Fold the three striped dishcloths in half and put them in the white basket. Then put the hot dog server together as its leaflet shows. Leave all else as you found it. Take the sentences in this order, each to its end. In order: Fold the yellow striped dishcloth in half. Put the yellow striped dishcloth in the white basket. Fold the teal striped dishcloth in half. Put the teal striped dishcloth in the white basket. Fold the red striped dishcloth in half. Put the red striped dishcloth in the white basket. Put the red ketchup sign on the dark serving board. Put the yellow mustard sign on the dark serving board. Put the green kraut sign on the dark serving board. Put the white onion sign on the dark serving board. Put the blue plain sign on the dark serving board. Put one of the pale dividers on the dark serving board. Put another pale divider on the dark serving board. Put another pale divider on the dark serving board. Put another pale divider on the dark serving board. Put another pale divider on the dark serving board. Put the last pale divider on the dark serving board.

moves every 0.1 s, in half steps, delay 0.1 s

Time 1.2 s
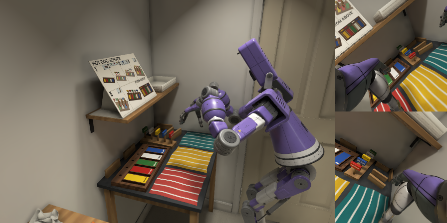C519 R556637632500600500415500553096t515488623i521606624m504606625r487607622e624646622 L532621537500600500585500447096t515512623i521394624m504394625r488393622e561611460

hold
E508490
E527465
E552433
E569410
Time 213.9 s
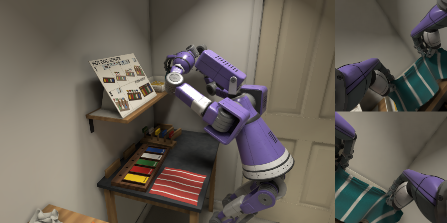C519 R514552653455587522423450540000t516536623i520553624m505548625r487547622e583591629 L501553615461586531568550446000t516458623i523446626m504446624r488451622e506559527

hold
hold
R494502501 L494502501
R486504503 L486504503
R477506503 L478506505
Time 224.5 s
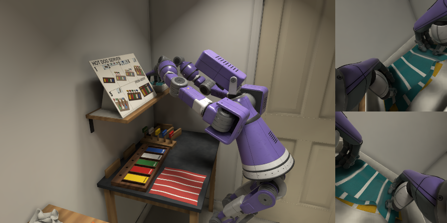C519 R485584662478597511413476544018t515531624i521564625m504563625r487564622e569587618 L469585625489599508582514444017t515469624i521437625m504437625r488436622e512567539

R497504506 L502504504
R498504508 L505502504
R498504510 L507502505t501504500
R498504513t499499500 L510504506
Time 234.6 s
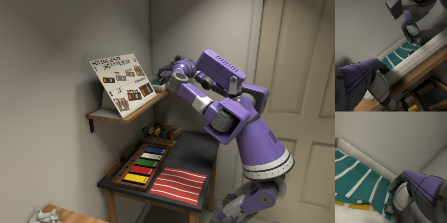C519 R486583671477597510411475538036t515522624i521572625m504572625r487573622e570577618 L497587621481598508589521460073t515497624i521409626m504410625r488409622e511560534

hold
Rt502497500
L498502501
L498504501
Rt502497501 L498504501
L498504501
Rt502497501 L498504501
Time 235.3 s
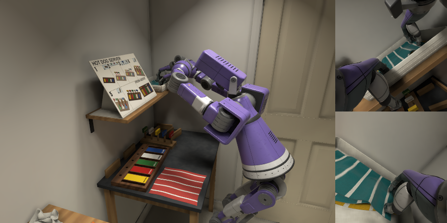C519 R486583671477597510411475538036t515522624i521572625m504572625r487573622e570577618 L497588621481598508589521460073t515497624i521409626m504410625r488409622e511560534

L498504501
Rt502496501 L496504502
hold
L498504501
Lm499499501
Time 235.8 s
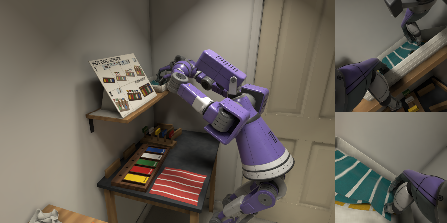C519 R486583671477597510411475538036t515522625i521572625m504572625r487573622e570577618 L497588621480598509589521460073t515497624i521409626m504409625r488409622e511560534

hold
Rt503495500
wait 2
Rt502495501
L497504499m500501500
L495504496
L494504494
L494504492
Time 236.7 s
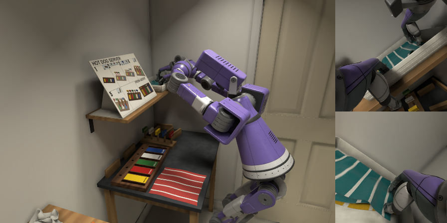C519 R486583671477597510411475538036t515521624i521572625m504572625r487573622e570577618 L497588620480598509589522460073t515497624i521409626m504409625r488409622e510560533

L493502490
Rt501495501 L492502489
L494504489
L494504489
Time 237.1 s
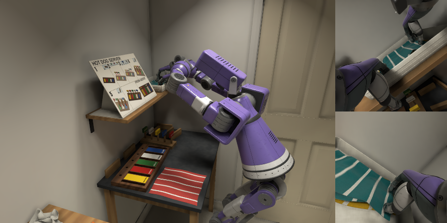C519 R486583671477597510411475538037t516521624i521572625m504572625r487573622e570577618 L496588618480598509589522460073t515497624i521409626m504409625r488409622e508560531

L493504490m500502501
L493504490
Rt500495500 L493504490
L493504490
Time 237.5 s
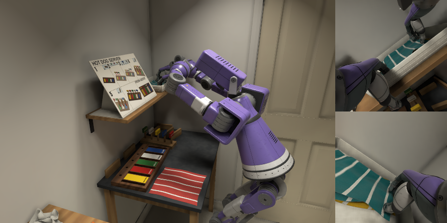C519 R486583671477597510411475538037t516521625i521572625m504572625r487573622e570577618 L495588616480598509589522459073t515497624i521409626m505409626r488409622e507560529

L493504490m499502500
Rt499496501 L494504494
L495504496m498502500
hold
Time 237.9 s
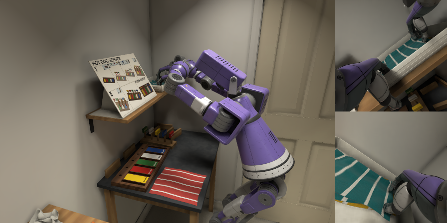C519 R486583671477597510411475538037t516521624i521572625m504572625r487573622e570577618 L494588614480598509589522460073t515497624i521409626m505410625r488409622e506560528

hold
Lm499501500
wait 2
R499506503501500502500t499496500 L498492501
R499500503 L498480501m500500501
